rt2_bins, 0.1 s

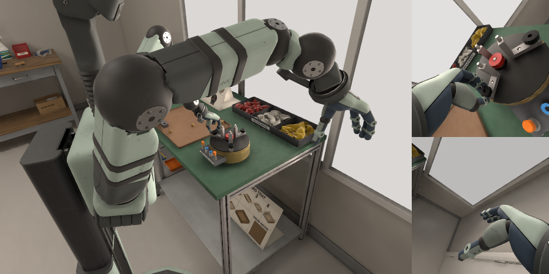R 525 -248 458, 0 0 -100, 100 0 0, 81, tips 13 -10 103, 18 89 104, 3 89 105, -11 90 102. L 419 410 106, 0 0 -100, -97 -23 0, 14, tips 8 -26 103, 20 -54 105, 5 -51 105, -8 -36 46. Base. Camera 180 -625 762, 16 83 -54, 97 -23 -7

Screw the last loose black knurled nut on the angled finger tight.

0 128 128 128 128 128 128 0 128 128 128 128 128 128 128 128 128 128 128 128 128 128 128 128 128 128 255 128 132 130 129 126 129 129 126 129 128 128 128 128 128 128
